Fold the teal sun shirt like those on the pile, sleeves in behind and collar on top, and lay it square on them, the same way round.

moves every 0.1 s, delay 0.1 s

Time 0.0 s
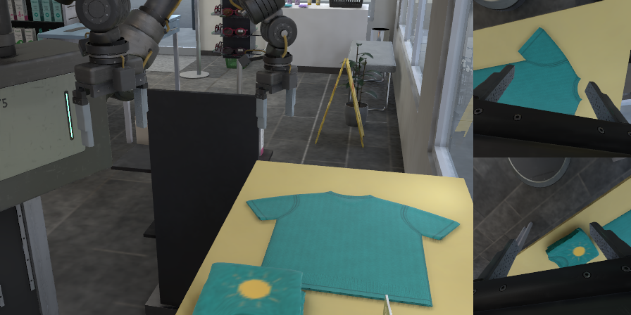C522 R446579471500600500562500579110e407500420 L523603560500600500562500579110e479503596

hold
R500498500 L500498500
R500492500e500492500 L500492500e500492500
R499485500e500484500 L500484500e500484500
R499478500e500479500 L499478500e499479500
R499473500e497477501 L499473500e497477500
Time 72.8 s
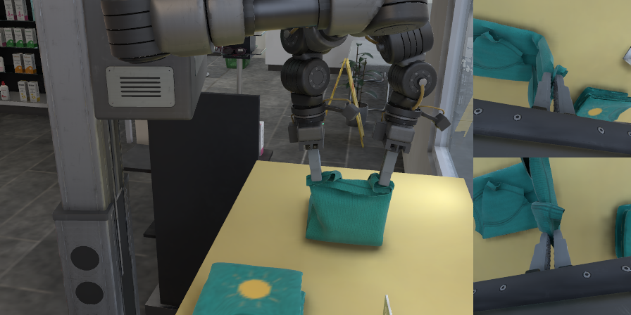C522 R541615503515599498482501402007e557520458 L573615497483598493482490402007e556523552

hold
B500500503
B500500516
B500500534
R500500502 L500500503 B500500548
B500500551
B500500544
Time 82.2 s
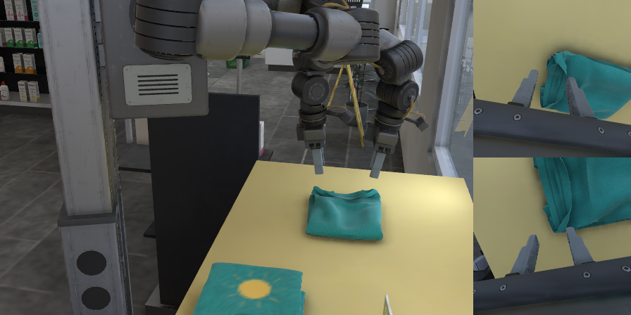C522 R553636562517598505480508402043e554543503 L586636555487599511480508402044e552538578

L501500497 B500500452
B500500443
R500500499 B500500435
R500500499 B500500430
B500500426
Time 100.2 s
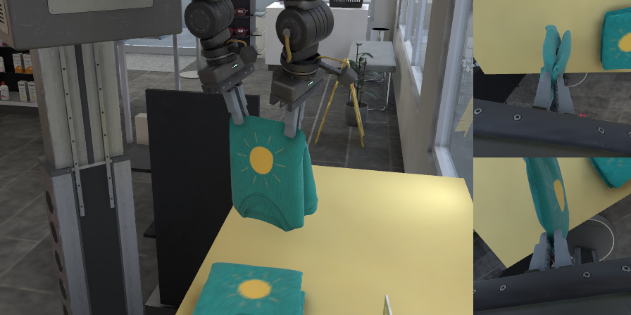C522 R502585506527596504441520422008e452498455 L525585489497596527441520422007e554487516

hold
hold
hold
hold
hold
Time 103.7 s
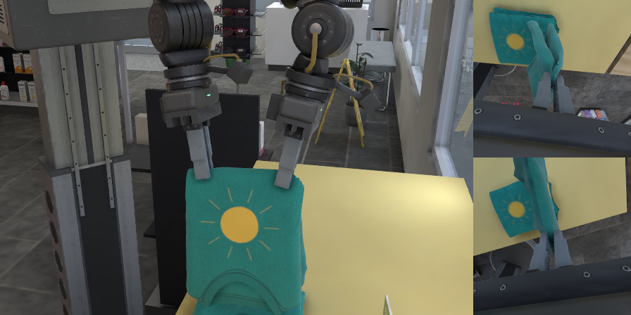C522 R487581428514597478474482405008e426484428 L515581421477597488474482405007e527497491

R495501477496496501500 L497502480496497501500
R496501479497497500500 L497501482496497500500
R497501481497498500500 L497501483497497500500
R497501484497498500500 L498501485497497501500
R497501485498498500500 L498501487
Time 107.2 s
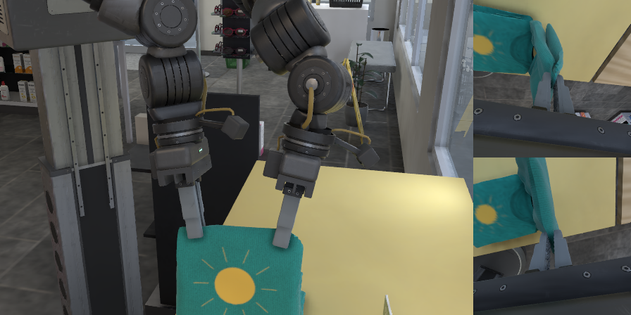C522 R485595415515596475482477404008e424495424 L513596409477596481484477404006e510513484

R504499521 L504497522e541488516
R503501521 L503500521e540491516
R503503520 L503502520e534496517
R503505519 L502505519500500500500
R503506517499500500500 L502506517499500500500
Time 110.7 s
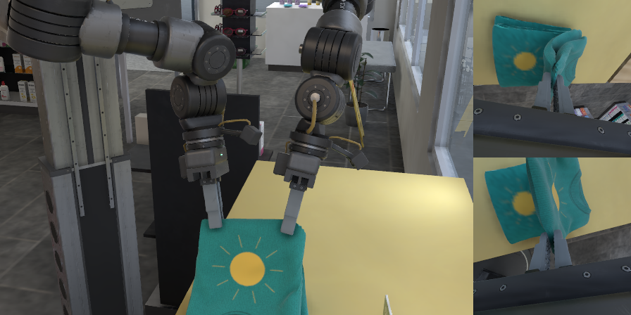C522 R490611446513593466483468407008e436524438 L519611441475592468483464408006e554520516

R502510513498500500500 L502510513495500501500
R502510513498500500500 L502511513495500501500
R501511513498500500500 L502512513495500501500
R501513514498500501500 L502512513495500501500
R502514514498500501500 L501514514496500501500
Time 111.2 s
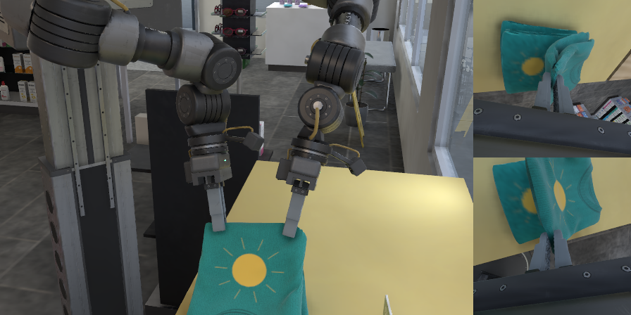C522 R492617453512592463484465408008e441529445 L520617448474588461484456412006e559526526

R502514514498500500500 L502514514496500501500
R502515514498500500500 L502515514495500501500
R502516513498500500500 L502516513495500501500
R501516512 L502517512496500500500
R501516511499500500500 L501516511496500500500
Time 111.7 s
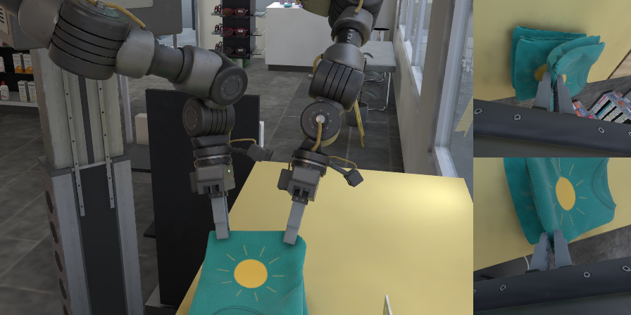C522 R493625460512591460483462409008e444533451 L521625454472585455484450415006e561532534

R501516510 L501516510496500501500
R501515510499500500500 L501516509497500501500e500509510
R501515508 L501515508497500501500
R501514507499500500500 L501513507497500500500
R500513506 L501513507498499500500
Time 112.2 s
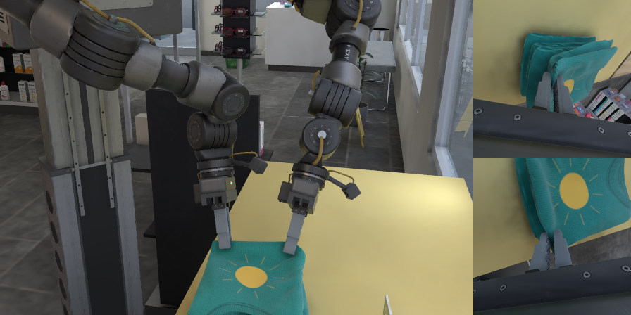C522 R494633464511590459483461410008e446539458 L522633459471582450485445418006e561538540

R500511506499500500500 L501511505498499500500
R500508505e499510507 L500508504
L500504502499500500500
hold
hold
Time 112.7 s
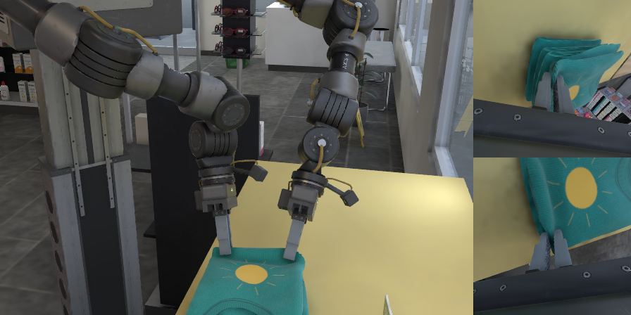C522 R494637467511590458484460410008e446544462 L522637461472580448485443419006e560542543

hold
R500500499 L500500500
L499500499
R500501498 L499499498500500501500
R499500498500499500505 L499499498501500501506
L500499498
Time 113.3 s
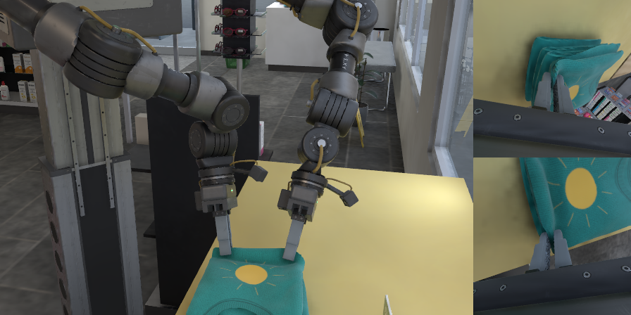C522 R494637466511590458484460410008e445543462 L522637461471580448486443419006e560542543

R500499499500500499506 L499498498501500500508
R500498499501500499500 L500497499
R500498499501500500507 L500497500501500499507
R500498499501500500500 L500498500
R500498500501500500507 L499498499501501500507
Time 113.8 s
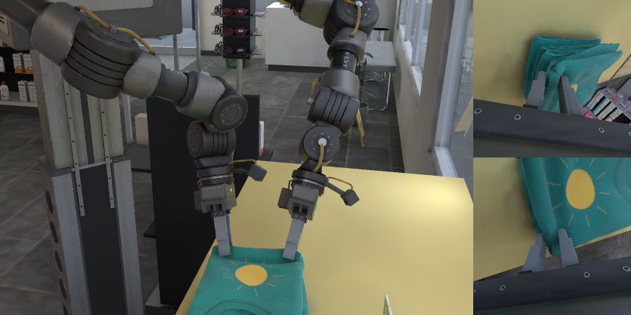C522 R494637465512590459484461410021e445543460 L522636460472581449485444418021e560541542

R499498499501500500500 L500498499501500500500
R499498500502500500500 L500498500502500500500
R500498504504500499500 L500498505503500500500
R502497510506500499500 L501497510504500499500
R502497513507500499500 L502497513504500499500
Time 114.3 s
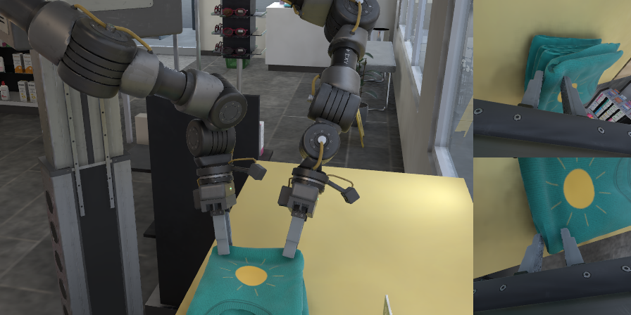C522 R494636467513592463484465408028e444542458 L522635461472583453485447416028e561539541

R502497513507500499500 L502497513504500499500
R502497512507500499500 L502498513504500499500
R502497512507500499500 L502498512504500499500
R502497512507500498500 L502498512504500500500
R502496512507500498503 L502496512504500500503
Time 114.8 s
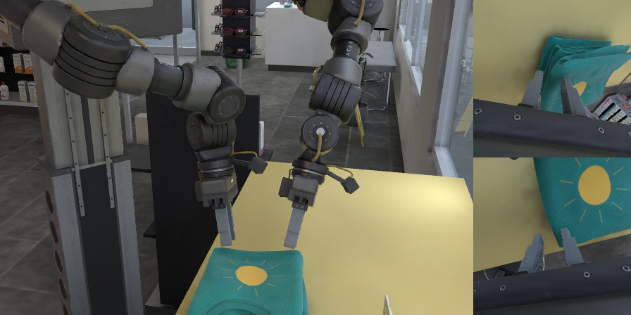C522 R495634473515596475483477404028e442542455 L524634468473587459484454413028e563536543

R501491510507500499500 L502490511506500499500
R501485508508500499505 L501484509508501498504
R501483506508500499500 L501481508508501498500e503479488
R501483505508500499500 L500482507508500499500
R501483505508500498500 L501481507509500499500
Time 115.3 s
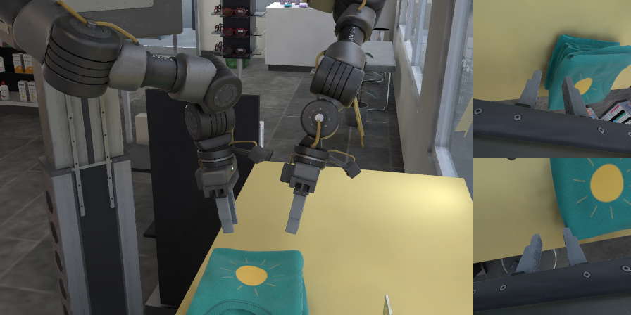C522 R496629478517598486483489402033e440540450 L525628473475591468483463409033e565529542

R500483506508500499503 L501481508509500499503
R501482506508500499500 L502481508509500499500
R501483505507500499500 L501482508508500499500
R500490503504500499500 L501489505505500499500
L500496502
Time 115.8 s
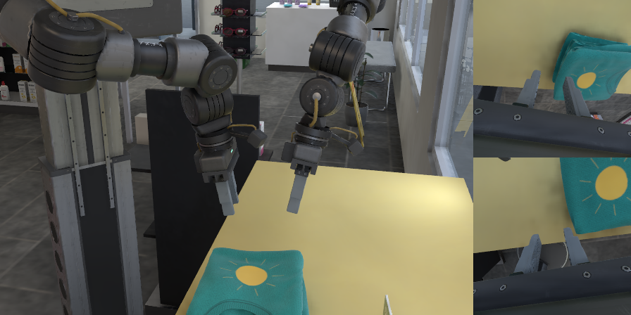C522 R496619481520598501483504402036e436536443 L525618477477596483483478404036e565520537

hold
hold
R499493500501500500510 L501493500501500500510
R497486500501500500521e501487494 L503486500502500499521
R496482499e504478493 L504482500502500499500
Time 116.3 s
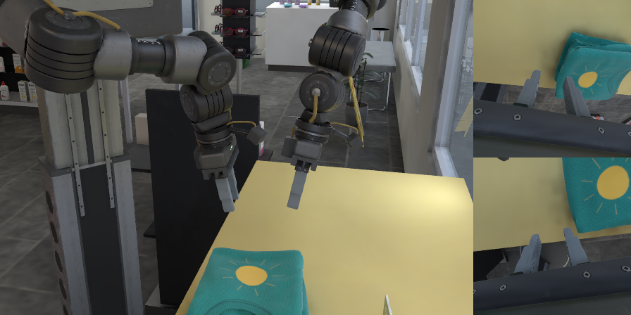C522 R496617481520598502482506402047e436534442 L526615478477596484483480404049e566517536

R497482499501500500513e504476493 L503483501502500500512
R497481500e502482494 L504483501502500500500
R497482500501500500511e500486494 L505483501503500499510
R497483499e501481494 L504484501
R497482499501500500510e502478495 L504483500502501500511
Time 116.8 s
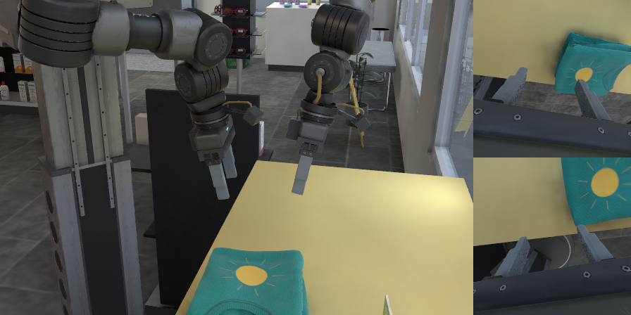C522 R494607480520598503482507402078e437524438 L528606478479597488483484403078e566511536

R497481499e501480495 L504483501503500500500
R497482500501500500511e500485496 L505483501503500499510
R497482500e500482496 L504483502503500499500
R496482499501500500510e501475496 L504483500502500500511
R496483499 L504484501502500500500
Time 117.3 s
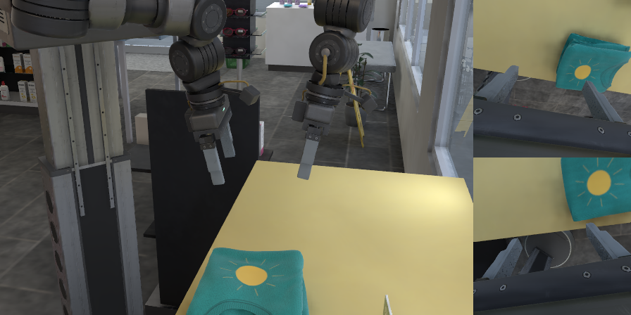C522 R493598480520598504482508402100e437515436 L530598478480598492482488402099e567505535

R497484499 L504484501502500500500
R498489500501500501500 L502489500502500500500
R499496500 L501496500
hold
hold
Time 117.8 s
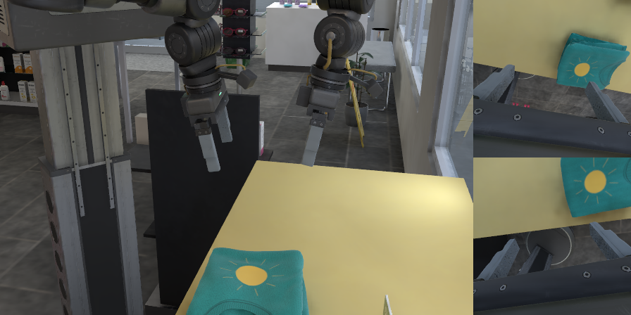C522 R492592480520598505482509402110e437509435 L532592479480598495482491402110e567502535

hold
hold
hold
hold
hold
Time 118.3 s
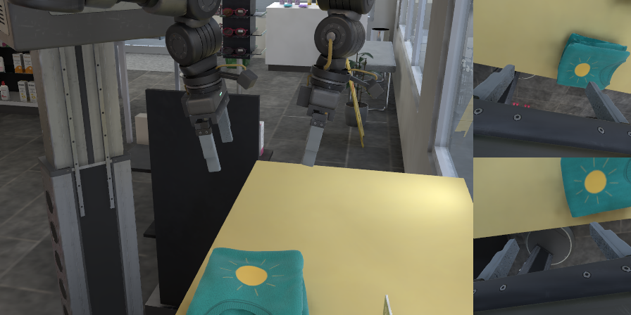C522 R492592480520598505482509402110e437509435 L532592479479598495482491402110e567502535

hold
hold
hold
hold
hold
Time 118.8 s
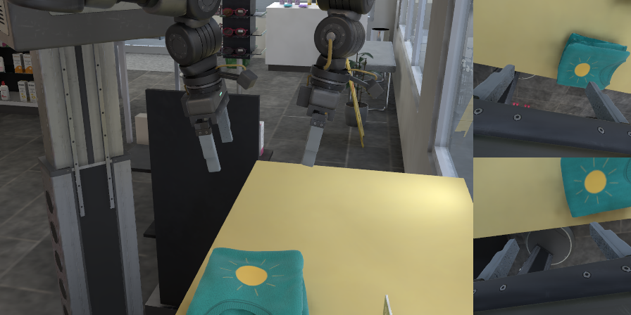C522 R492592480520598505482509402110e437509435 L532592479479598495482491402110e567502535

done
